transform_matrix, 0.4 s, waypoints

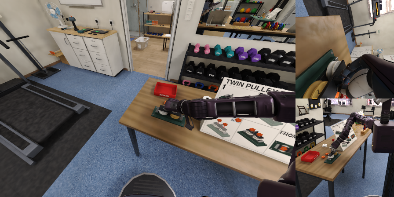R 477 -101 81, 53 -16 -83, 28 96 0, 3, tips 13 31 104, 21 47 106, 5 46 105, -8 34 51, -18 33 46. Base. Camera 131 3 525, 68 5 -73, 7 -100 0
matrix: -0.800 0.276 0.533 0.477 0.228 0.961 -0.157 -0.101 -0.555 -0.004 -0.832 0.081; gripper: 0.003; thumb: 0.013 0.031 0.104; index: 0.021 0.047 0.106; middle: 0.005 0.046 0.105; ring: -0.008 0.034 0.051; little: -0.018 0.033 0.046
base: 0.000 0.000 0.000

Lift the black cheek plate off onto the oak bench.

matrix: -0.800 0.276 0.533 0.475 0.227 0.961 -0.157 -0.093 -0.555 -0.005 -0.832 0.104; gripper: 0.000; thumb: 0.016 0.053 0.095; index: 0.018 0.035 0.101; middle: 0.004 0.037 0.100; ring: -0.008 0.034 0.049; little: -0.017 0.033 0.046
base: 0.000 -0.001 0.001
